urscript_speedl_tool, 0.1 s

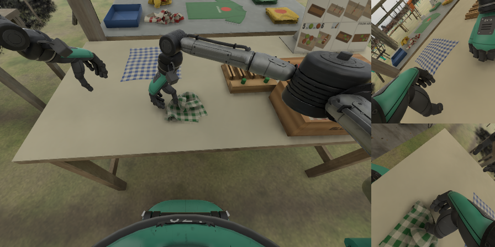R -65 411 366, 32 95 3, -94 33 -7, 37, tips 15 21 124, 21 73 126, 4 73 125, -13 74 122, -28 76 109. L -304 325 392, 0 100 -1, -31 -1 -95, 56, tips 15 -11 125, 21 -83 126, 4 -82 126, -12 -83 122, -28 -85 109. Base. Head 0 49. Camera 454, 0 83 55, 100 0 0

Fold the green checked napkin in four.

speedl(in_tool([0.001, -0.004, -0.067, -0.22, -0.01, 0.10]), a=5) # right
rq_move(138) # right
set_thumb([-0.001, -0.022, 0.000]) # right
set_index([0.000, 0.020, 0.000]) # right
set_middle([0.000, 0.020, 0.000]) # right
set_ring([0.000, 0.020, 0.000]) # right
set_little([0.005, 0.020, 0.000]) # right
speedl(in_tool([0.000, 0.000, 0.000, 0.00, 0.00, 0.00]), a=5) # left
rq_move(106) # left
set_thumb([0.000, 0.000, 0.000]) # left
set_index([0.000, 0.000, 0.000]) # left
set_middle([0.000, 0.000, 0.000]) # left
set_ring([0.000, 0.000, 0.000]) # left
set_little([0.000, 0.000, 0.000]) # left
set_base([0.000, 0.000, 0.00])
set_head([0.00, 0.00])
